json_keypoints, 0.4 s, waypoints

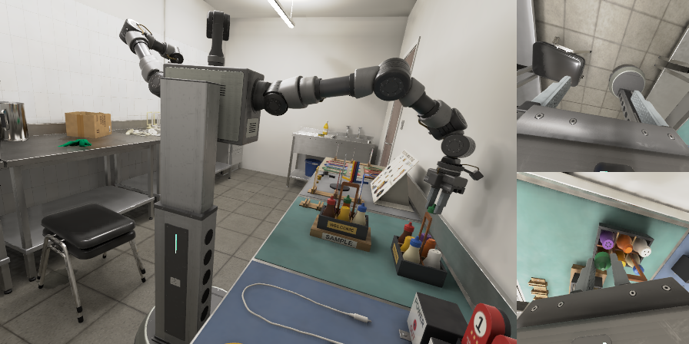R 43 -839 185, -4 8 -100, -90 -44 0, 28. L 416 478 387, 0 0 -100, 0 -100 0, 110. Base. Camera -893 -536 462, 91 31 -27, 34 -93 10
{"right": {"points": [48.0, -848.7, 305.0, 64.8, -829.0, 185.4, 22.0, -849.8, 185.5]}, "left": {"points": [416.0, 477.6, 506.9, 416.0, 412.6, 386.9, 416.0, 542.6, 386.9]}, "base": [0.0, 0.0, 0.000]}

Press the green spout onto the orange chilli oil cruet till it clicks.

{"right": {"points": [-11.7, -855.7, 293.0, -3.8, -844.7, 173.3, -23.7, -847.3, 173.4]}, "left": {"points": [416.1, 477.5, 506.9, 416.1, 412.5, 387.0, 416.0, 542.5, 386.9]}, "base": [-0.1, 0.0, 0.000]}
